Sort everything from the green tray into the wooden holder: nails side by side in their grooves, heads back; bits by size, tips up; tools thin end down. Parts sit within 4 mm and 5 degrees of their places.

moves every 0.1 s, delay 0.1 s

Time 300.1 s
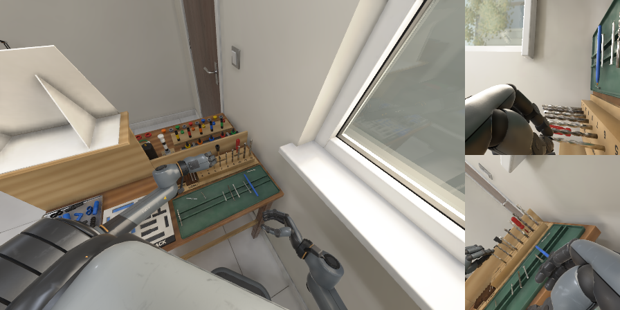C548 R533653296405518526529517594031t517523623i526570625m506570624r485570621e576615177 L477639362538548580413547513000t517461624i524446625m506455563r486457556e402608252 E520548

L499505501
L500505500
L500505500
L500505500
L500504500
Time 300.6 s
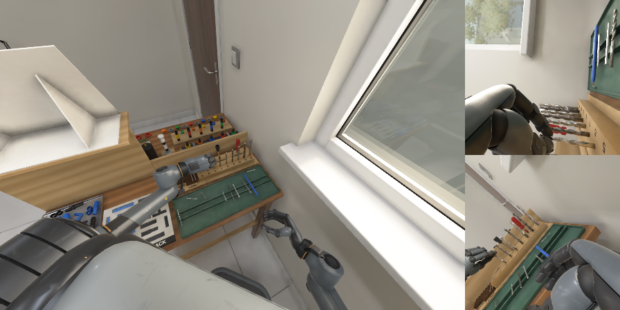C548 R533653296405518526529517594031t517523623i526570625m506570624r485570621e576615177 L477642362538548579413548513000t517461624i524446625m506455563r486457556e404609252 E520548

L500504500
L500503500
L500502499t502494498i499506498
Lt501498499i500502499
Lt500501500i500499500
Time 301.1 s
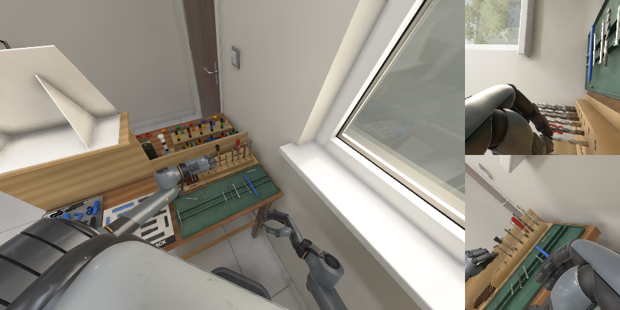C548 R533653296405518526529517594031t517523623i526570625m506570624r485570621e576615177 L477644362538548579413548513000t517461624i524446625m506455563r486457556e404609252 E520548

Lt500501500i500499500
Lt500502500i500498500
Lt500502500i500498500
Lt500506500i500494500m500501502r500501502
Li500495500m500501505r500501505
